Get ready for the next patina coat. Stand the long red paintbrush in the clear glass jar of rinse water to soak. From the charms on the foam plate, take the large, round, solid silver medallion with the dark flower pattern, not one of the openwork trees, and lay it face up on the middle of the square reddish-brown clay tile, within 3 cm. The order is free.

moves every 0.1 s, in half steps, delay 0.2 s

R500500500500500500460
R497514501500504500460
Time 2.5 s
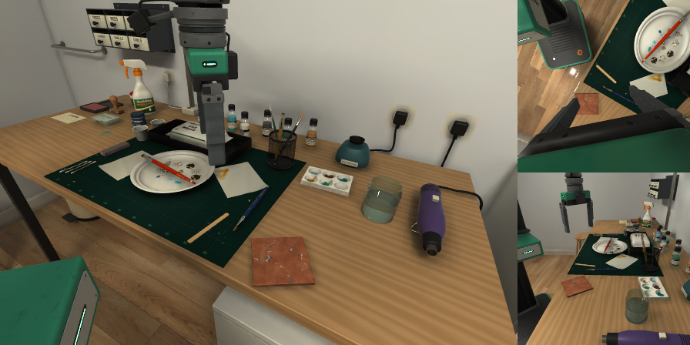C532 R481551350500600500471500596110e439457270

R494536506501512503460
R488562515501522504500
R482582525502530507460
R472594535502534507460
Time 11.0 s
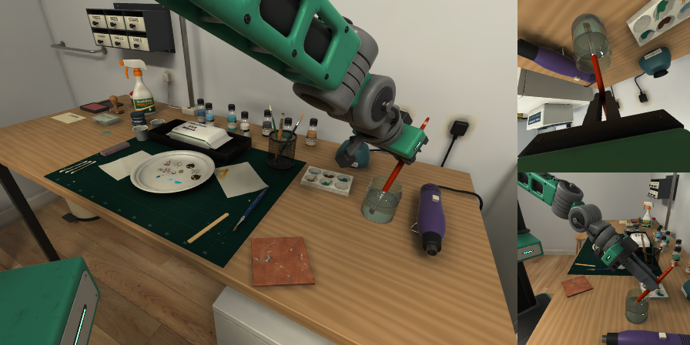C532 R581568374566559547442500582011e473484290

hold
hold
R500500500500500500525
hold
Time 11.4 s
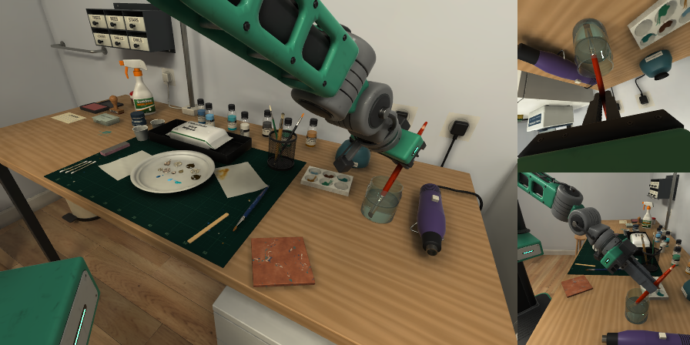C532 R581570374566559547442500582011e473484290

hold
hold
hold
hold
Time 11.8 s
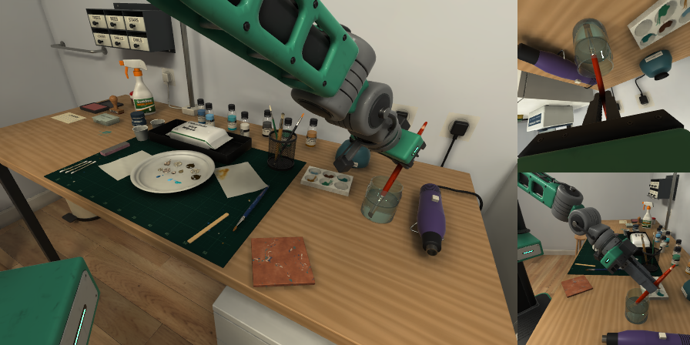C532 R581570374566559547442500582011e473484290

hold
hold
hold
hold
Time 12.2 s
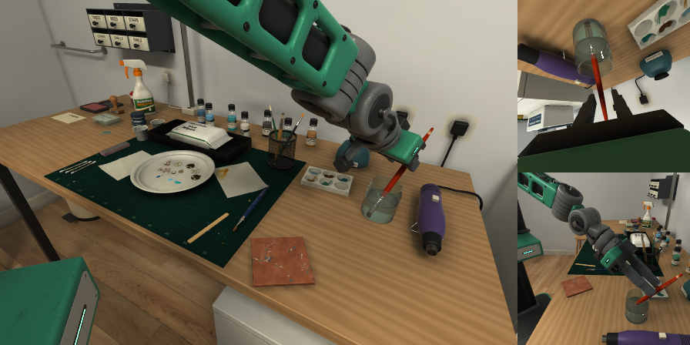C532 R581570374566559547442500582036e473484290

R484488490499502504500
R466480481497504508500
R439480486496504511500
R420496498492506516500
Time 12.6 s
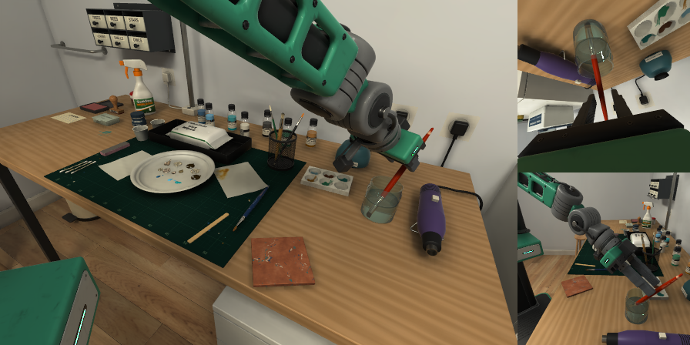C532 R580569373566560546443500582036e472483289

R405514516491508518500
R399530527492510521495
R400538534492510521500
R398538535490508522500
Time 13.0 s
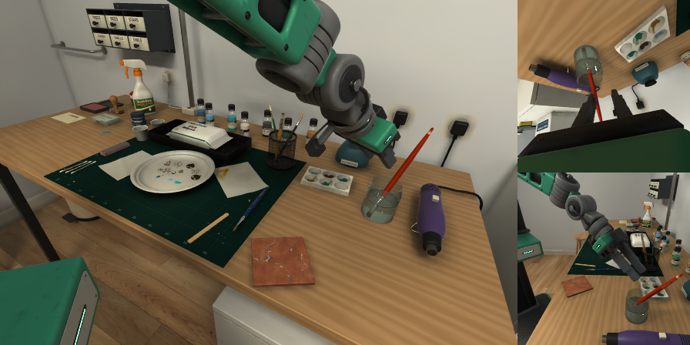C532 R564568372561568541446497584036e464476288

R398536535490508522500
R398534533491508520500
R398532535492508521500
R396530534492508521500
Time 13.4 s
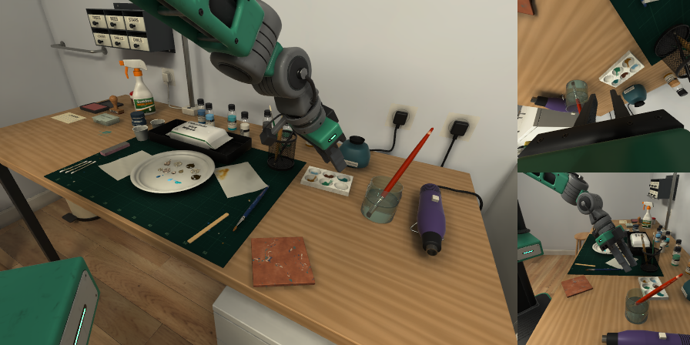C532 R542575379553578533453495588031e458475293

R397528533492508521500
R395526532492508521500
R395520532492508521500
R393520531491508520500
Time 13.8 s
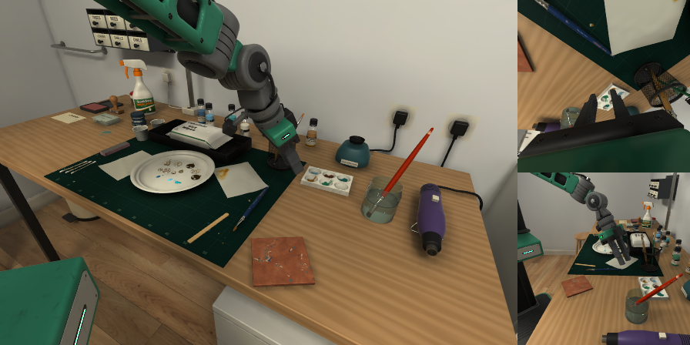C532 R520582386543587525459494591031e452477299

R395518532491510520500
R395516532492510521500
R395516530493508519500
R393514531493508519500
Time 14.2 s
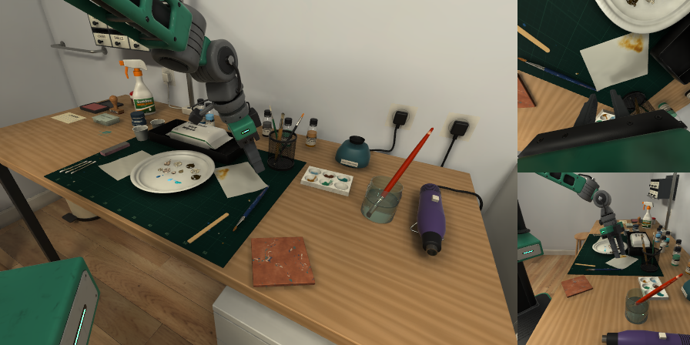C532 R498586392531593517466494594031e446480305

R393512531493510519500
R393508531493510519500
R394506529493510519500
R394506529493508519500
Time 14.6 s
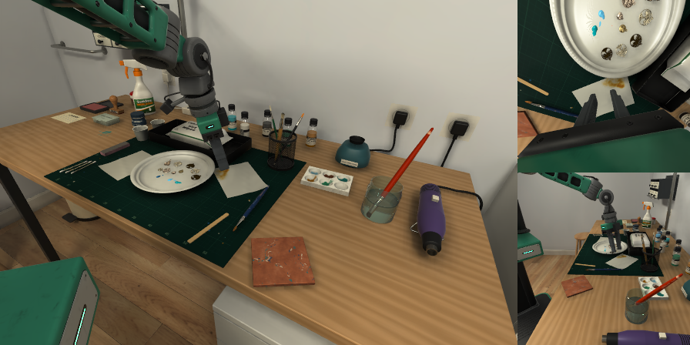C532 R475589399520598510473495596031e441484311

R395506530493508519500
R401504528494508517500
R422502523495506515500
R443500517496504511500
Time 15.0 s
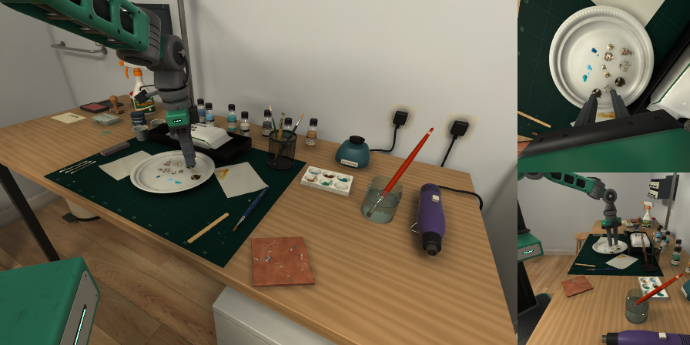C532 R452591405508600503481498598031e436489316

R471504509
R490506503
R500506500
R500504500
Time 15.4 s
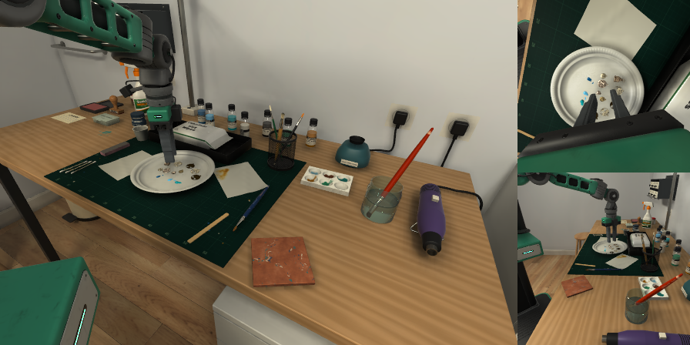C532 R439591408501600500484500599031e434494320

R500502500
hold
hold
R488514498
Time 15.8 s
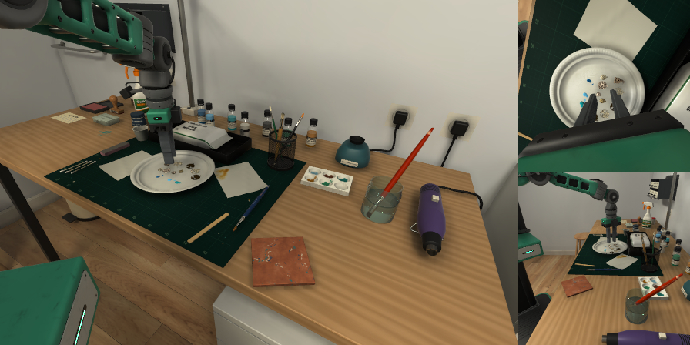C532 R439592408500600500484500599031e434494320

R478528496
R478534496
R485530499
R494524500
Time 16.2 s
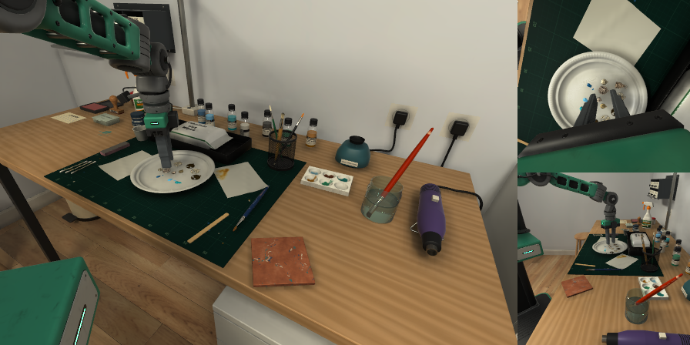C532 R436596408500600500484500599031e433495320

R497516501
R500510500
R500508500
hold
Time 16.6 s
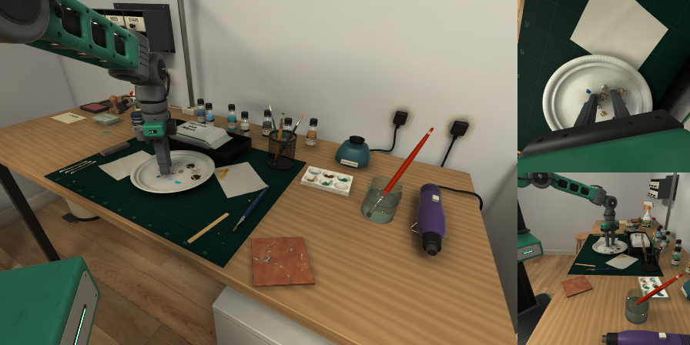C532 R435600408500600500484500599031e432498321

hold
R501502498500502500488
hold
Re503510499
R500502500
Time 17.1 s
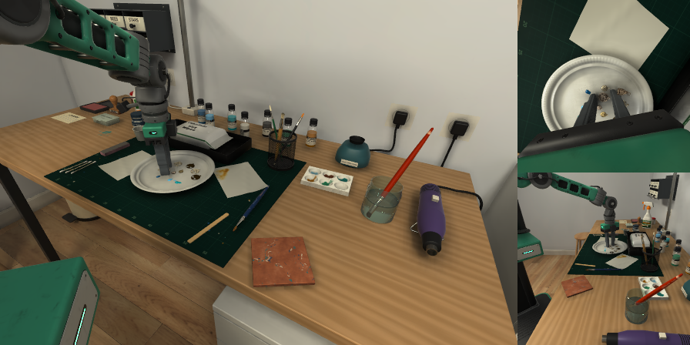C532 R435601408500600500485500599031e432498321

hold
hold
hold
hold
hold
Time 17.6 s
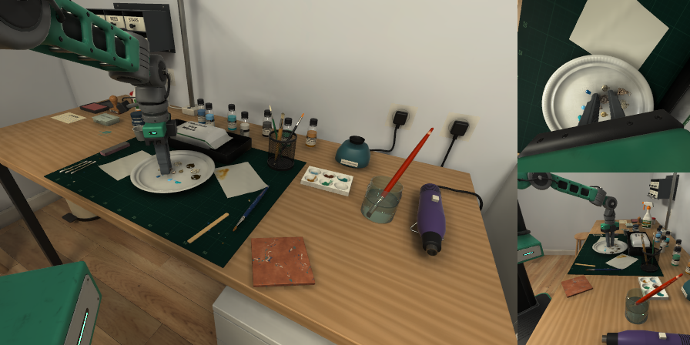C532 R435601408500600500485500599021e432499321

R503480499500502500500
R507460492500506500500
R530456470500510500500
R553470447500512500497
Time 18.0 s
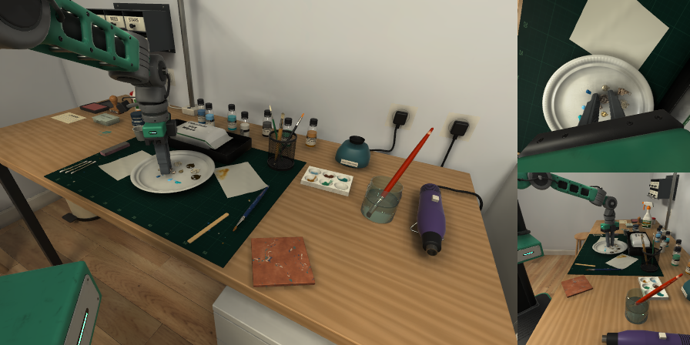C532 R435600407500600500485500599021e432498321

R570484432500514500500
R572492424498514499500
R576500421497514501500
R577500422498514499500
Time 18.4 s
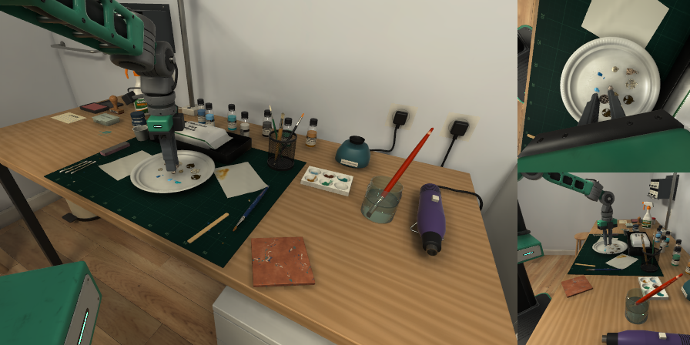C532 R445593398500600501494499600021e436487313

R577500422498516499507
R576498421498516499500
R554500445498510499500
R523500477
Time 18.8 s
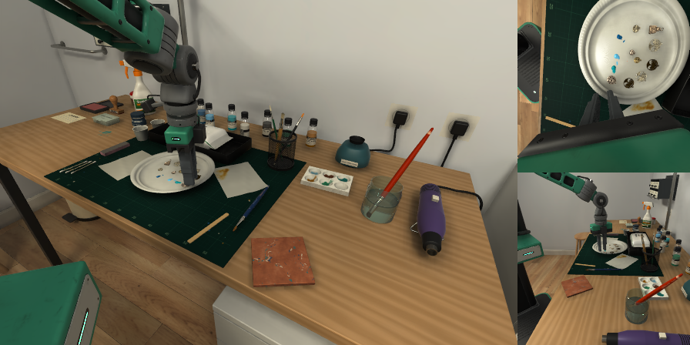C532 R461593382500600501505499600018e442479303

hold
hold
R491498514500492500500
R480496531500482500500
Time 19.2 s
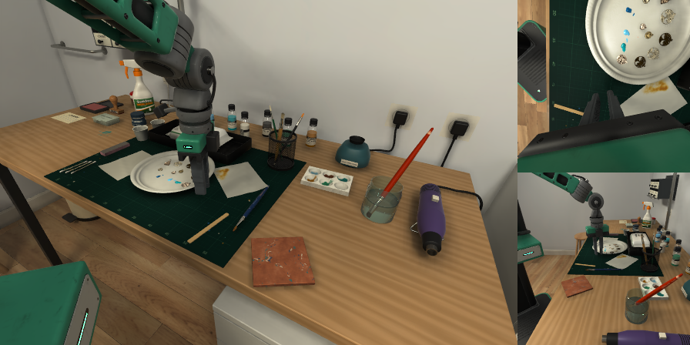C532 R468593375500600500509500600019e445476299

R472496547500476500500
R468496554500472500500
R464496559500468500500
R464496557500468500500
